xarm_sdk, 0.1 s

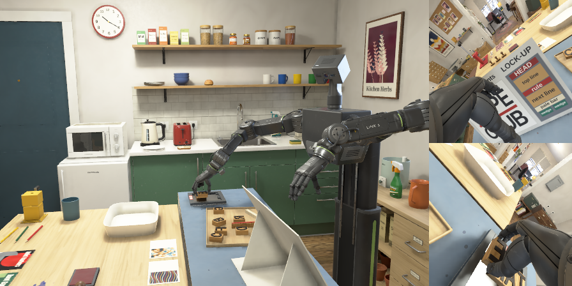R 566 -351 62, -3 -10 -99, 97 -22 0, 45, tips 12 10 104, 20 67 105, 5 68 105, -8 35 48, -18 35 43. L 512 415 271, 0 0 -100, -100 0 0, 81, tips 13 10 103, 18 -89 104, 3 -90 105, -11 -90 102, -24 -88 86. Base. Camera 1171 1290 610, -38 -91 -16, -92 38 -1
right.set_servo_cartesian([566.5, -350.9, 62.2, -179.8, 6.2, 77.1])
right.set_gripper_position(471)
right.move_thumb(12.1, 10.3, 104.4)
right.move_index(20.0, 67.4, 105.5)
right.move_middle(5.3, 67.7, 105.2)
right.move_ring(-8.2, 35.0, 47.5)
right.move_little(-18.4, 35.3, 43.0)
left.set_servo_cartesian([511.8, 415.0, 270.8, 180.0, -0.1, -89.8])
left.set_gripper_position(850)
left.move_thumb(12.6, 10.4, 103.3)
left.move_index(17.7, -89.0, 104.3)
left.move_middle(3.4, -89.5, 105.2)
left.move_ring(-10.6, -90.1, 102.1)
left.move_little(-23.7, -87.9, 85.7)
base.move(0.0, 0.0, 0.0)

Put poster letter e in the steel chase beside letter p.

right.set_servo_cartesian([567.0, -353.5, 61.9, -179.9, 6.6, 76.1])
right.set_gripper_position(314)
right.move_thumb(14.0, 31.3, 100.4)
right.move_index(19.0, 56.5, 103.6)
right.move_middle(5.1, 58.2, 103.2)
right.move_ring(-8.3, 35.2, 47.3)
right.move_little(-18.2, 35.4, 43.1)
left.set_servo_cartesian([511.3, 415.2, 270.9, 180.0, -0.1, -89.8])
